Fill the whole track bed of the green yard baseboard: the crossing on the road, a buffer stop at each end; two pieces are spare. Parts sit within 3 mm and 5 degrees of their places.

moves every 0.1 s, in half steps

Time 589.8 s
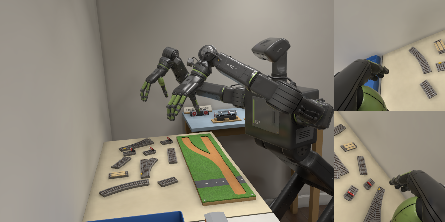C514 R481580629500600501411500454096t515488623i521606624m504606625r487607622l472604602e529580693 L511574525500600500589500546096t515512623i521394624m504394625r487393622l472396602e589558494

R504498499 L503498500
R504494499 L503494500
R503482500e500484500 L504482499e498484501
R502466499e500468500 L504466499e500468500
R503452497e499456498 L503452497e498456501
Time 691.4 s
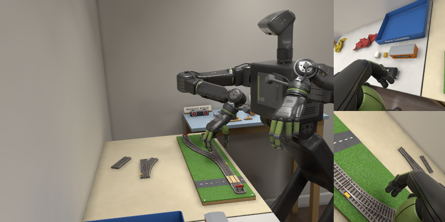C514 R546622567500600500406500466058t515510624i524583626m506583625r490540566l479539559e520561633 L581587474500600500569500573045t515483625i524423625m507422625r490460566l479461559e667561466

R503400503e508408506
R503420503e508422509
R501452502e507458505
R500480503
hold
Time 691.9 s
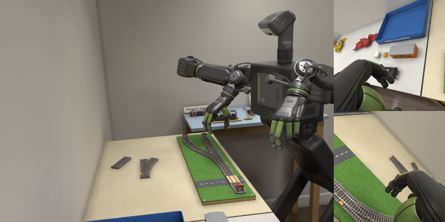C514 R547605567500600500406500466058t515510624i524583626m506583625r490540566l479539559e521546634 L582587474500600500569500573045t515483625i524423625m507422625r490460566l479461559e667561466

hold
hold
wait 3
R500500503
hold
hold
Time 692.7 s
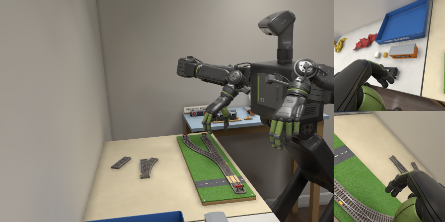C514 R547606567500600500406500466058t515510624i524583626m506583625r490540566l479539559e521547634 L581587474500600500569500573045t515483625i524423625m507422625r490460566l479461559e667561466

hold
R503498503
hold
hold
hold
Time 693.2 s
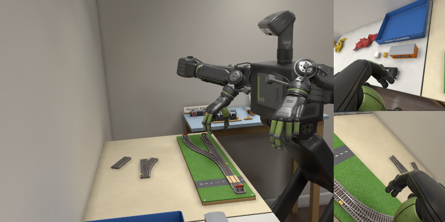C514 R547605567500600500406500466058t515510624i524583626m506583625r490540566l479539559e521547634 L582587474500600500569500573045t515483625i524423625m507422625r490460566l479461559e667561466

hold
hold
hold
hold
hold
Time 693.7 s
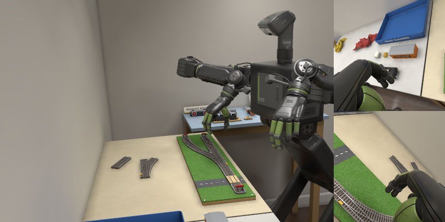C514 R547605567500600500406500466058t515510624i524583626m506583625r490540566l479539559e521547634 L582587474500600500569500573045t515483625i524423625m507422625r490460566l479461559e667561466

done
